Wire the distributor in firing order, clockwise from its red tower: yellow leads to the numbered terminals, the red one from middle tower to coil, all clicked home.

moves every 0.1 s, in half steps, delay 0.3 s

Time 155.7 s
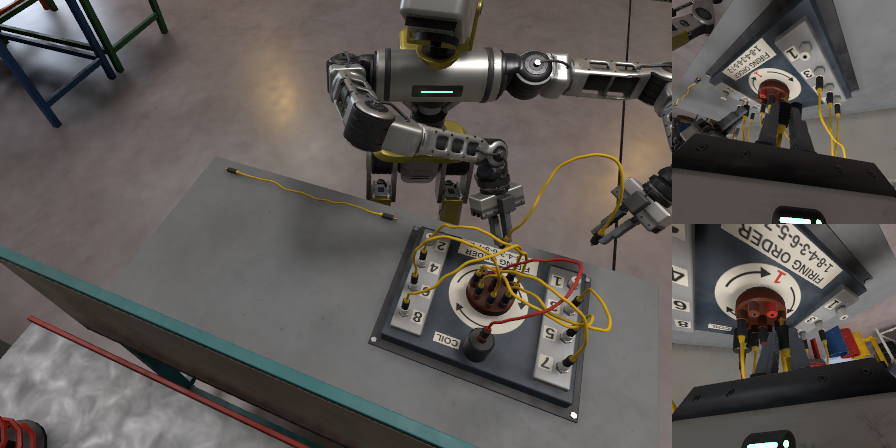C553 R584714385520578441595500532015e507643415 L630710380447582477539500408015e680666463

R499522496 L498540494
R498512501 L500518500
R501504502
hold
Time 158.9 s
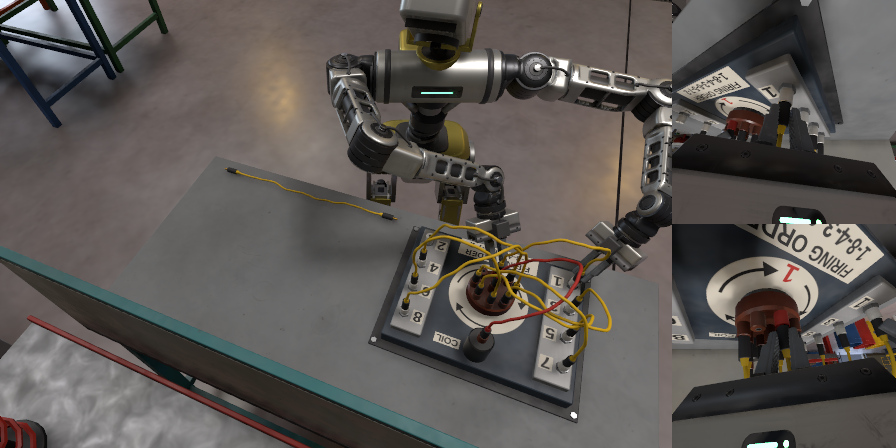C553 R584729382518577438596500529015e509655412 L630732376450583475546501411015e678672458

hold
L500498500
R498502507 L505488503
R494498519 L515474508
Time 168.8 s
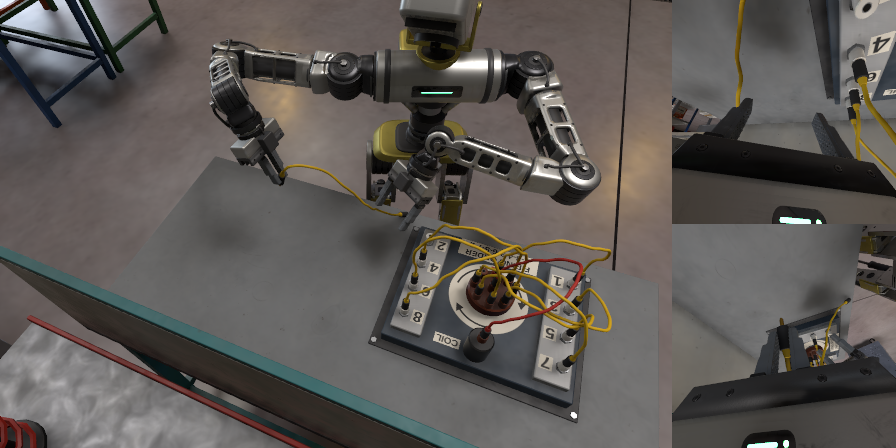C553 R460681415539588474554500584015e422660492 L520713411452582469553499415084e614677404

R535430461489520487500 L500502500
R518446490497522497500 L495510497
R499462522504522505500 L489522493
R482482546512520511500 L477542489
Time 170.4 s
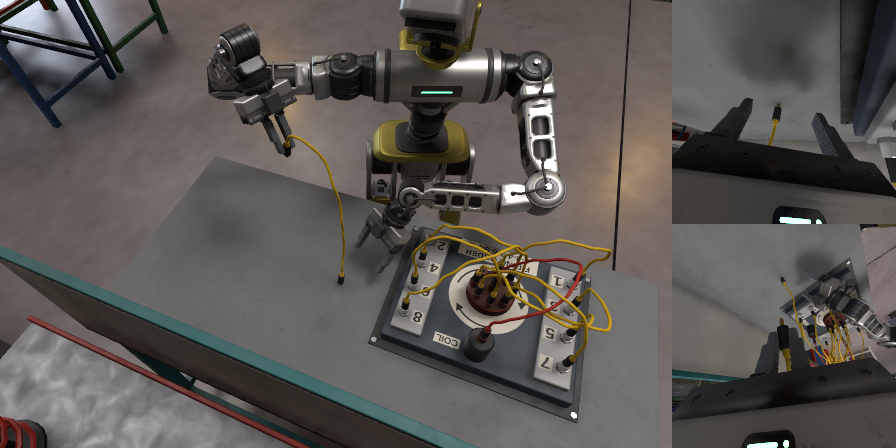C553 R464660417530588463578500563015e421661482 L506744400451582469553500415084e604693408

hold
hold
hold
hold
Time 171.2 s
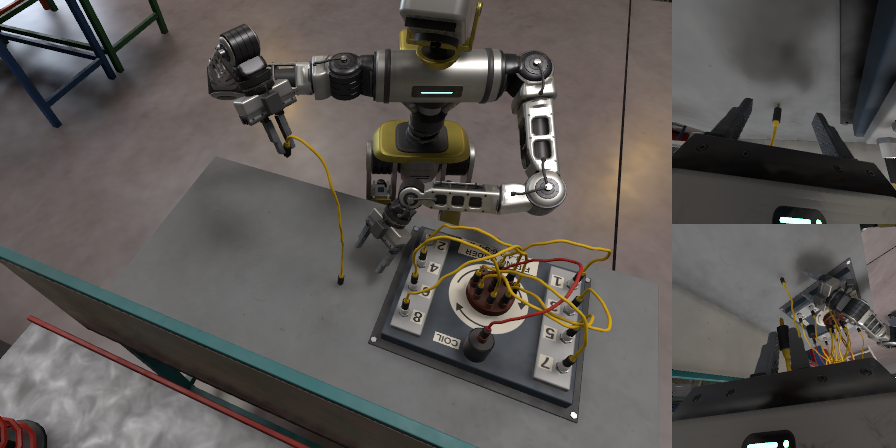C553 R465660417530588463578500563015e421661482 L506744400451582469553500415084e605693408

L461520479494500513491
L461522477495500510500e473514509
L459520478494502508491e469510508
L461516477496500508500e469508508
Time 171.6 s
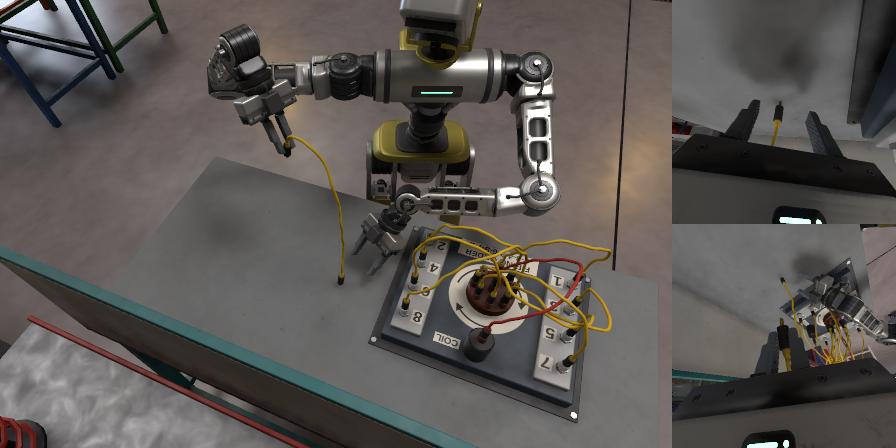C553 R464660417530588463578500563015e421661482 L500747397446577466553501415056e601697411

L468512479499500504491
L478508484
L484504491498500501494
L492502496
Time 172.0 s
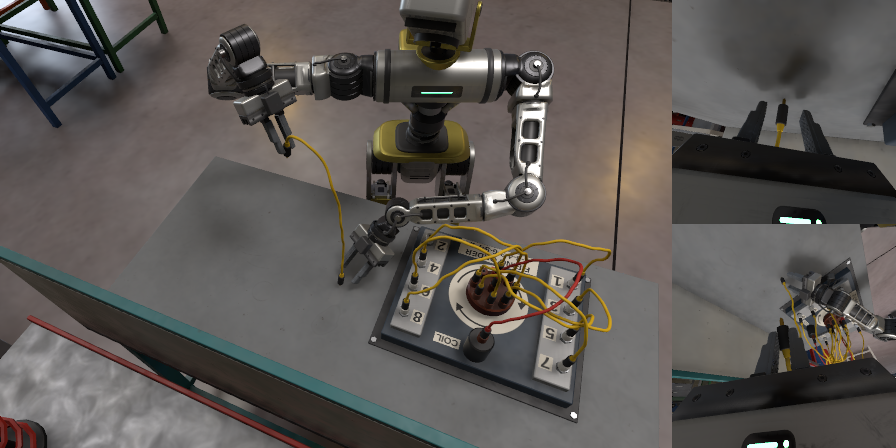C553 R464660417530588463578500563015e421661482 L491752391441572465553502415038e594699412

L498500501500500500468
hold
hold
hold
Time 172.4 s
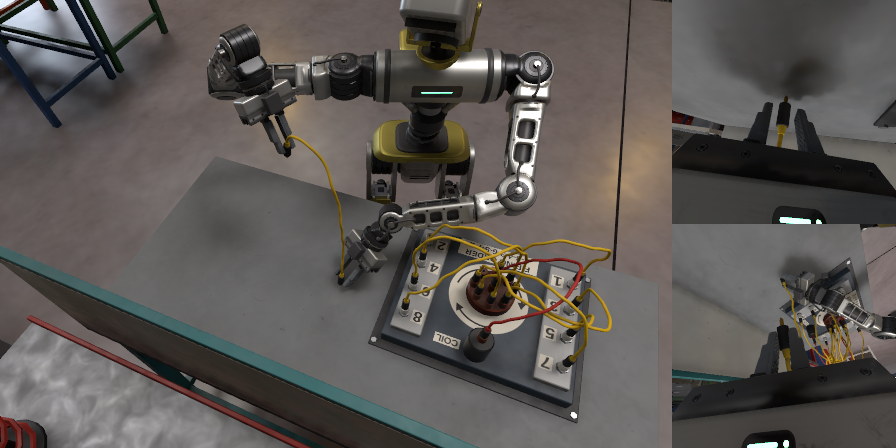C553 R465660417530588463578500563015e421661482 L488752390441572464553501415018e592699413

R502502499500498500500 L502498499
R509510501501494502500 L502486499
R520522502503488501500 L502470499
R540542501500478500500 L512444504501498497500
R559556501500468500500 L524420509503496497500
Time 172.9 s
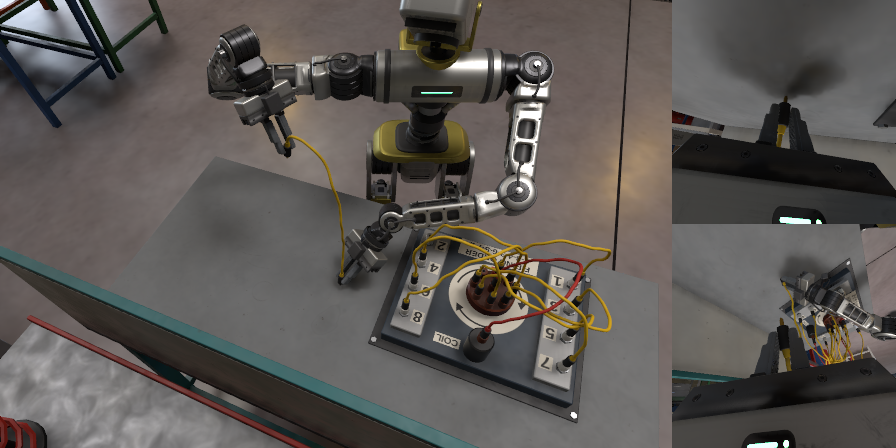C553 R465661417530588464576500565015e421661482 L489751390441572464553501415015e592698412

R568560500500466500500 L543404515504496494500e535444471
R566558496499468498500 L560396522506494492500
R560552497499472498500 L570394525507492489500
R556548498500474500500 L575396527507490489500
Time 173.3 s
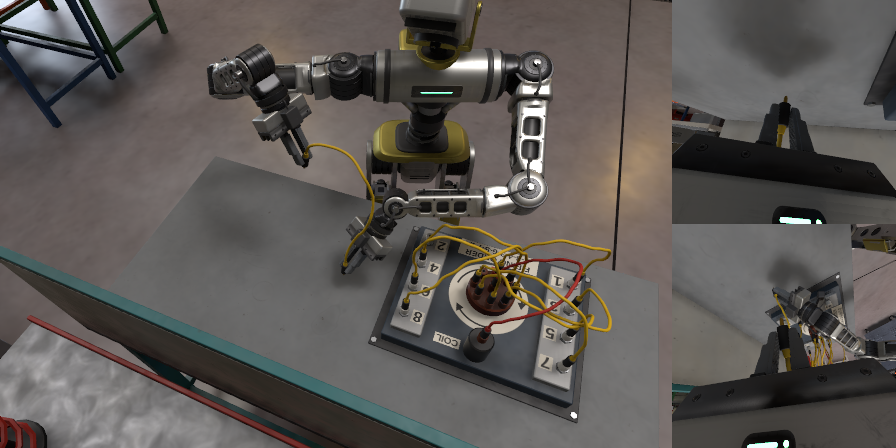C553 R479674417538589473559500581015e421662482 L496732393444575464555502417015e597690408

R554550497500476500500e500510464 L580400530508488487500
R556552496501478502500 L583404533510486486500
R560556497501478504500 L588410540514482485500e532434493
R566562496501476504500 L591422545515476482500
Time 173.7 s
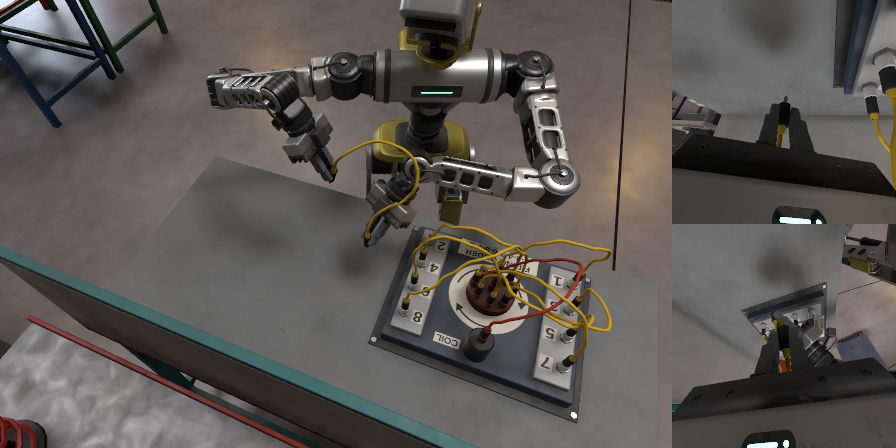C553 R491685416542589481542500591015e422665475 L513709399454581464562501422015e607677404

R577570495501476504500 L595448550519470481500
R585572494502476506500 L596480554521464480500e526468502
R587566494499478503500 L596524548523460482500e540472505
R582556493497484499500 L595564537524458483500e551500508
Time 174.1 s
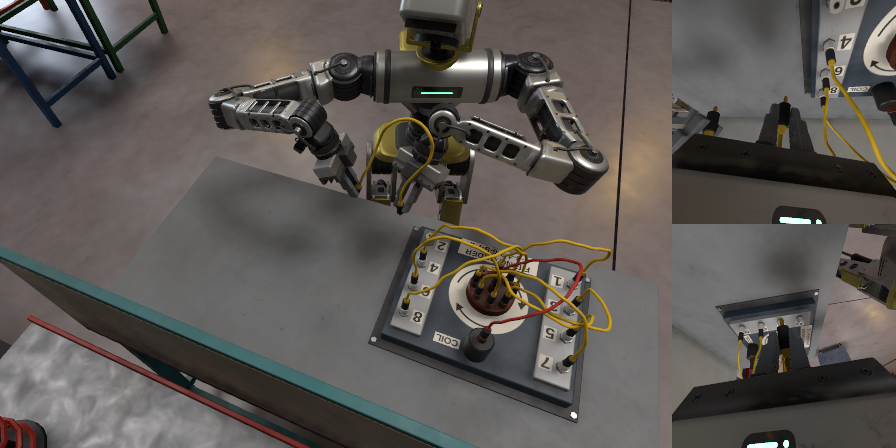C553 R505698415542590489526500596015e426672461 L531695408468589467574501433015e614665403

R574540494499490496500 L591590524521462488500
R566526495499492492500 L584602510516468492500
R561516494498496488500 L580604494511470494500
R557510493497498486500 L578596480508470497500
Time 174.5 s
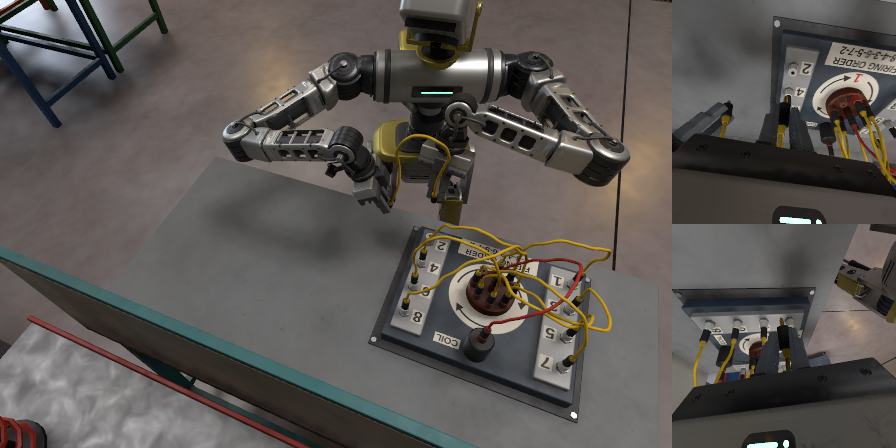C553 R525711414544590494512500599015e436681444 L554710416489597477592501460015e625666405

R555506494499500485500 L569570462498468501500
R551504495499502484500e520514485 L559536444488466502500
R545504495497502484500 L543490422477462501500
R540506495497502486500 L529452406470460500500e508470499
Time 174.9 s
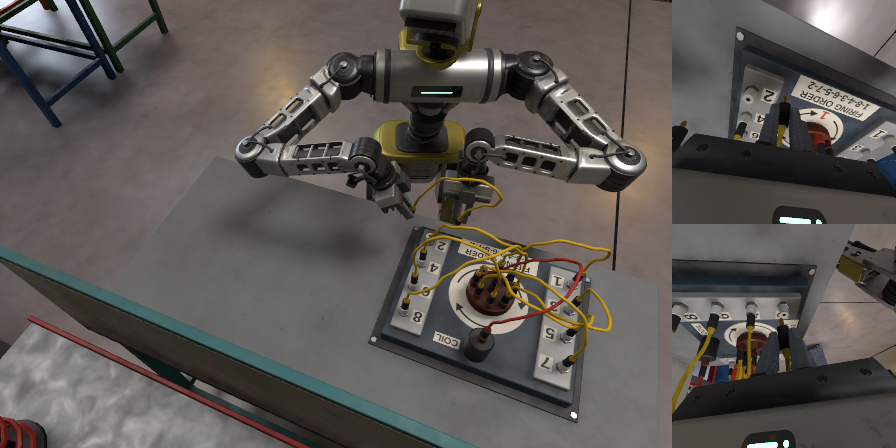C553 R538713413553584494511500599015e442687438 L570728410495597477599501484015e643677413

R532510495500502487500 L517436406467464496500e491466486
R525516498499502490500 L507440415467470496500e479468482
R516526499498502494500 L502466438473478496500e478484484
R510532499499502496500 L501496460482486498500
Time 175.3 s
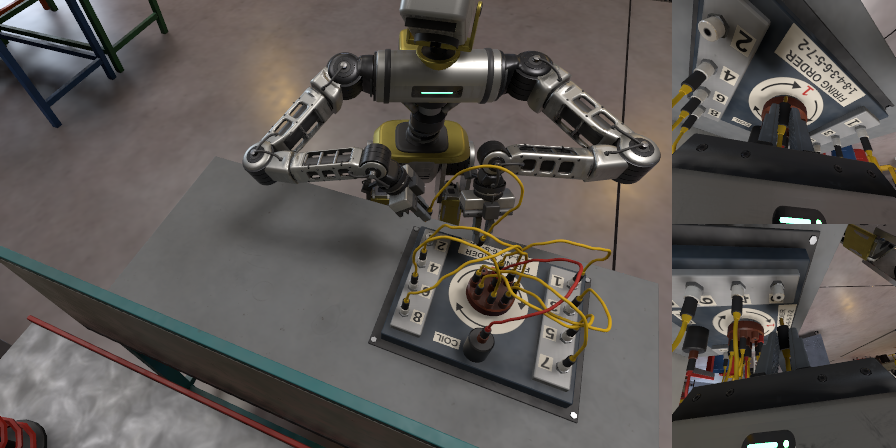C553 R546715412562578492513500599015e445690437 L576718390505590456599500512015e646673414

R506530498 L499520479491494499500
R500524500 L499526492497498499500
L498518501
R500504500
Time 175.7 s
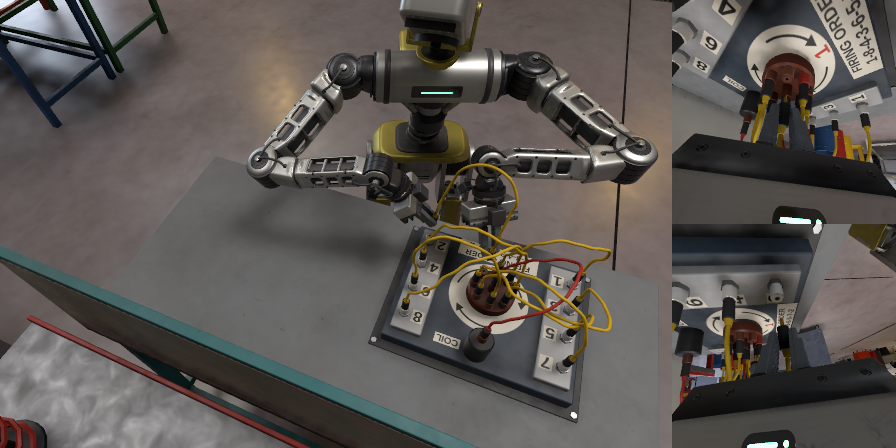C553 R548721411564577491514500599015e446694438 L576718382511584447598500521015e642672412

hold
L500500500
hold
hold
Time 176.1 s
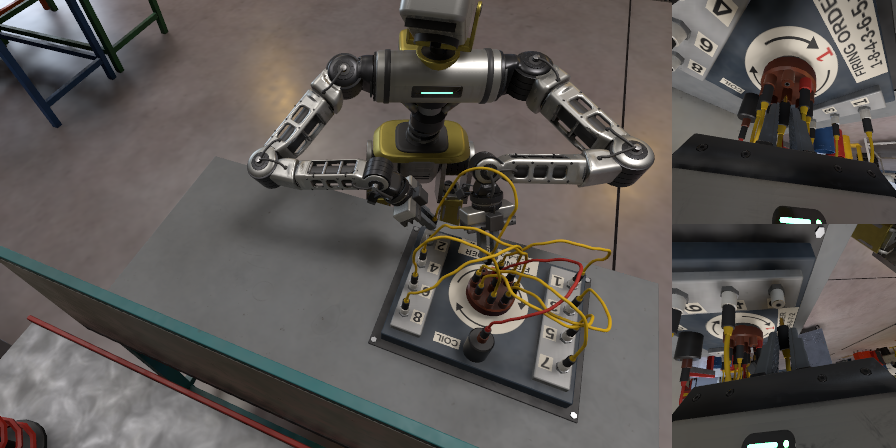C553 R548722411563577491514500599015e446695439 L576720383511584447598500521015e642673412

R500510500502500499500 L499512498498500501500
R499522498 L499524498494500500500
R499526498502500499500 L501526497
R500524500 L500522500
R500522500 L501522502
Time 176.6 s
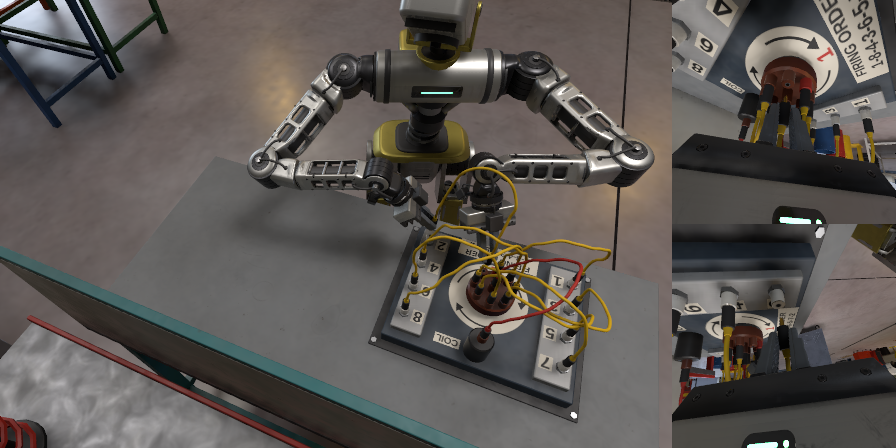C553 R548725411564577492514499599015e446696439 L576722382511583445598501521015e642675412

R500520500 L500520500
R500512500 L500512500
hold
hold
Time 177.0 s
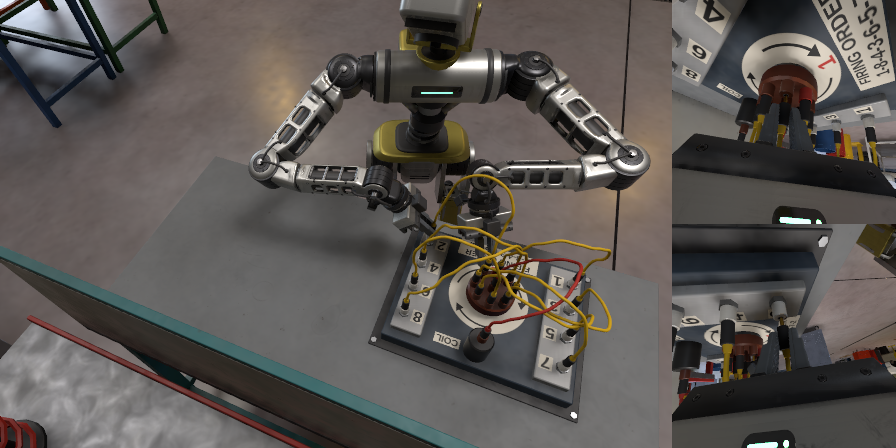C553 R548729411564577492514499599015e446698441 L576726382511582444598501521015e642677413

hold
R500516500 L501518497
R501528502 L501528497
R501530502 L501530497
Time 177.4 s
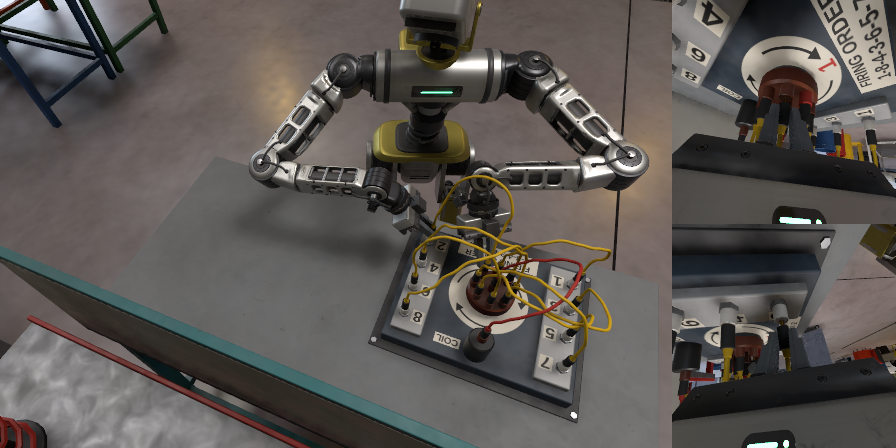C553 R548730411564576491514499599015e446698441 L576727382511582444598501521015e642678413

R501534502 L501534497
R500534500 L501536497
L501528497
R500518500 L501518497e503500501
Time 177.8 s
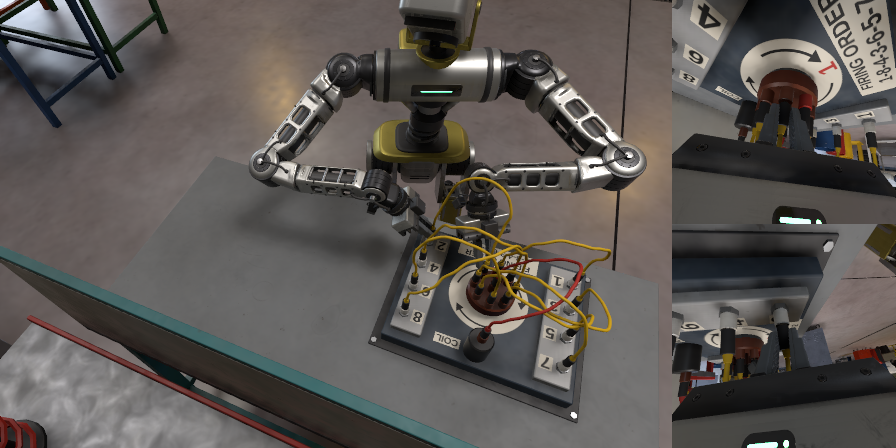C553 R548732411566575490514501599015e446699443 L576729383512581442598501521015e641679413

R501508502 L501508497e502492499
R501502502 L501502497
R500498500 L501496497
R500496500
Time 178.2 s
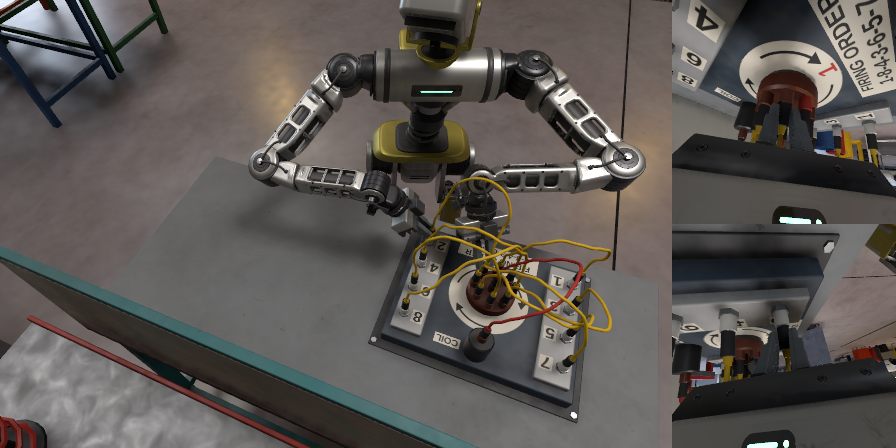C553 R548732411565575491514500599015e446699443 L576729382512582443598501521015e641679413

hold
hold
hold
hold
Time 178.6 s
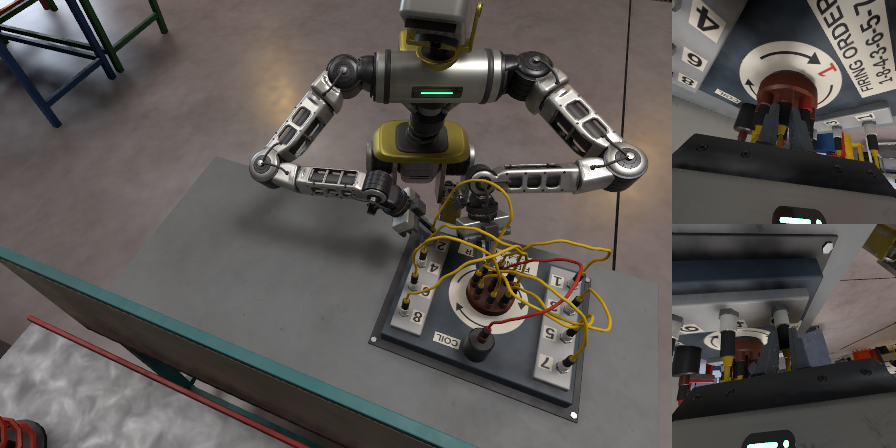C553 R548732411564576492514499599015e446699442 L576729382511583445598501521015e642678413

hold
R500498500501500502510 L500498500500500500510
R500500500501500502506 L500500500500500500506
hold
R496502501 L501504502
R490492501 L498502507
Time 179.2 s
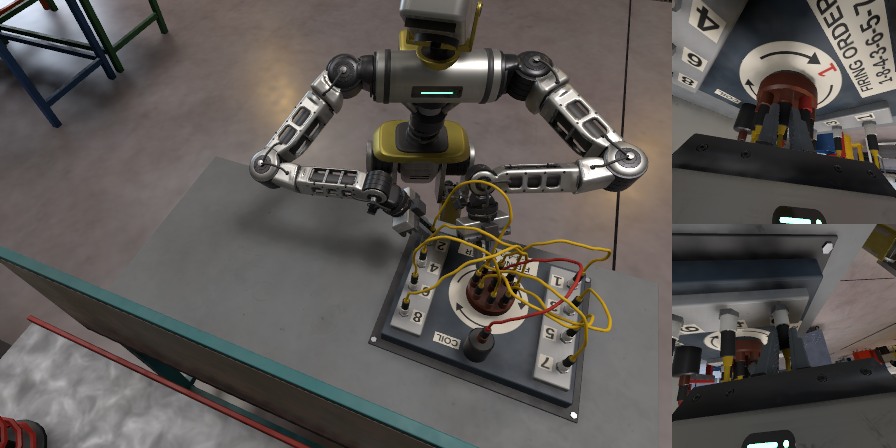C553 R548731411564576491514499599025e446699441 L576729382511583445598501521024e642678413

R480476503 L498498513
R460454505500498500500 L496496525
R443436507 L498496532500502500500
R437434502501496504500 L509496533503508501500
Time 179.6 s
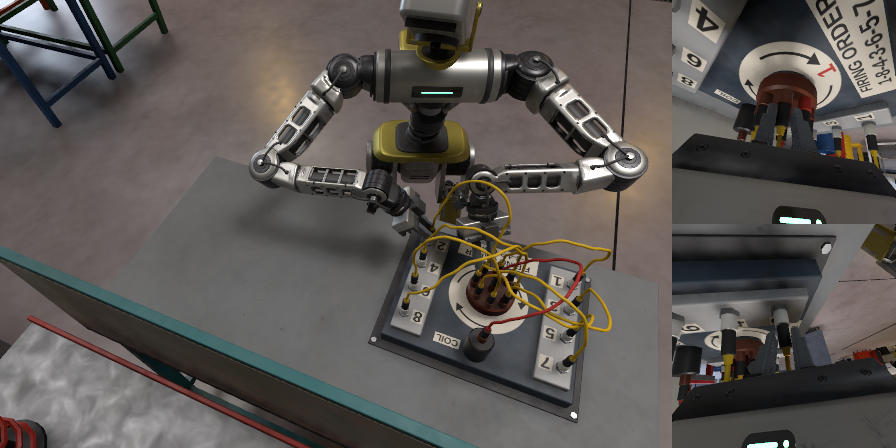C553 R547730411564577492514499599021e444697442 L576729383511583445598501521021e641678413

R441444499501494508500 L526498527506512500500
R451464493502490512500 L549504513513520500500
R462486488503486516500 L565506499517528501500
R473504484500486519500 L578504493520532502500e598466583
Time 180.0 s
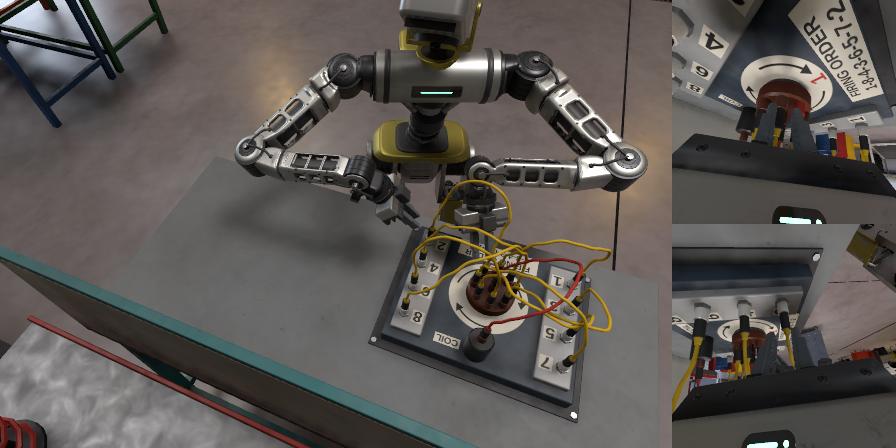C553 R534717412562578493512499599021e436687447 L577729390508583446599501517021e645678415

R480514484499486522500 L582500493521534499500e587462587
R483512487501490523500 L572492501520530497500e560468572
R484508491501494523500 L559480512520524497500e543474559
R473500496499500528500 L548456528524520496500e530470545
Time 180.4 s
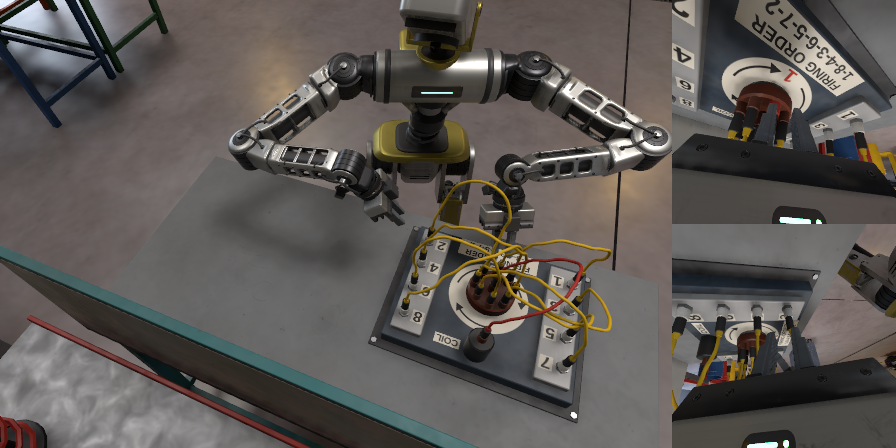C553 R526715409552585499502499600021e437684444 L592729390497590456600501495021e665671432

R458490501498504532513 L541430541525518494513
R430488507500504536500 L539414535525516492500
R408484508500502538517 L544410523521512493513
R414466508499494528500 L554418516511500496500
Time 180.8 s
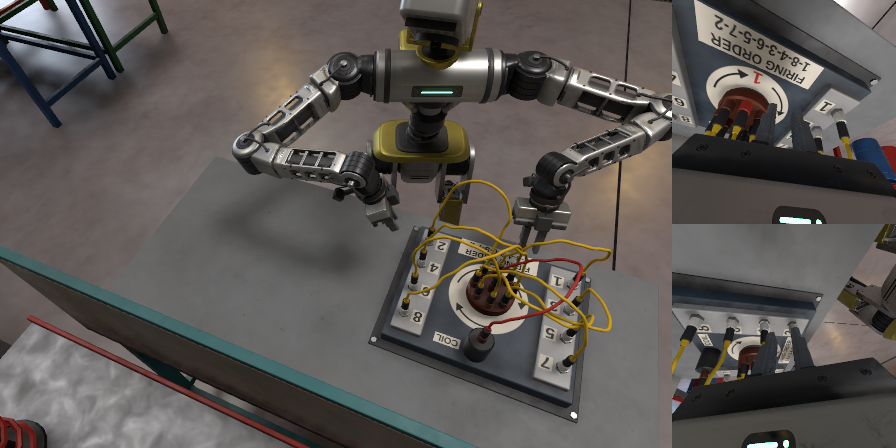C553 R521715408534594501499499600021e440680439 L604722394493596473597501478024e673665443

R435450507498486513513 L563432512501488497513
R460454505499486504500 L552454510497486499500
R480468503501492502500 L534474506496488499500
R492484501502496499500 L515488501
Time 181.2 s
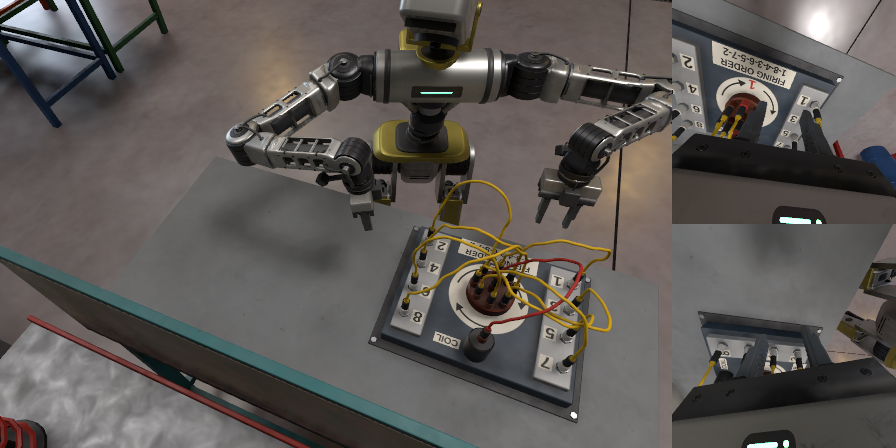C553 R502708410512599500496500600060e435673443 L617702399495599484597500475060e676661451

R498496501 L504496501500498500500
hold
hold
hold
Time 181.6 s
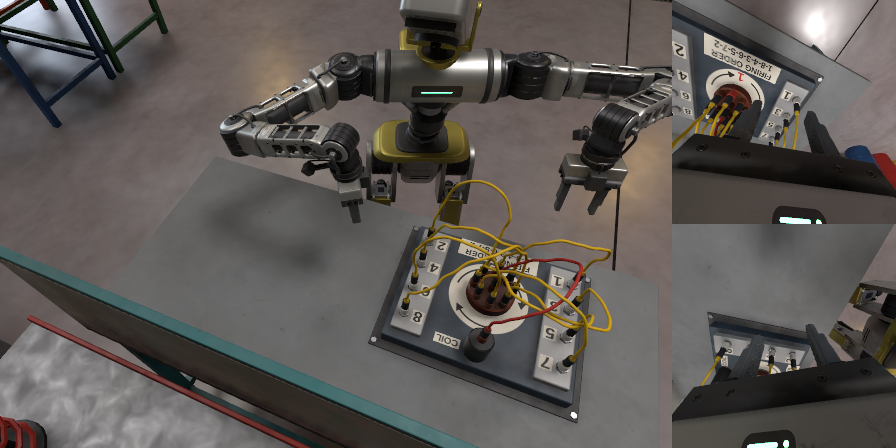C553 R499703410512599502492499600060e434671444 L621698400496598482598500480060e678661455

hold
hold
hold
hold
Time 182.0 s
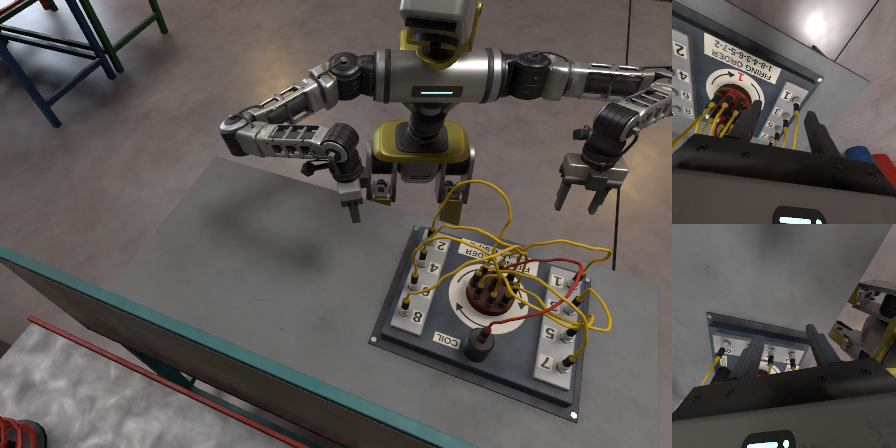C553 R499703410512599502492499600060e434671444 L621698400496598482598500481060e678661455

hold
hold
hold
hold
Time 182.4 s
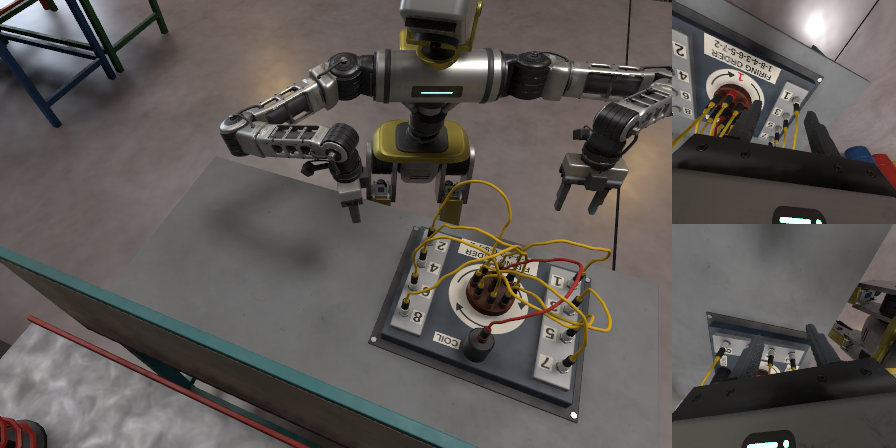C553 R499703410512599502492499600060e434671444 L621698400496598482598500481060e678661455

done
